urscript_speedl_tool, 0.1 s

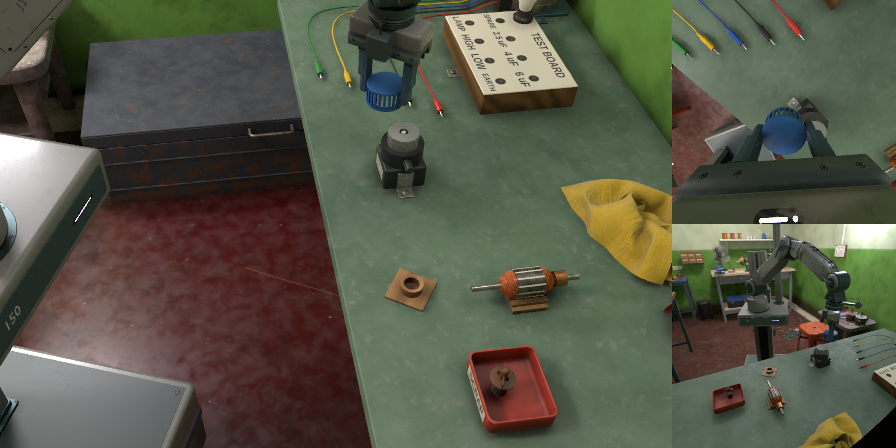R 88 680 926, 0 100 1, 87 1 -49, 57. Camera 809, 1 73 69, 100 -2 0

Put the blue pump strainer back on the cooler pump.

speedl(in_tool([-0.071, 0.112, 0.052, 0.00, 0.00, 0.00]), a=5)
rq_move(150)
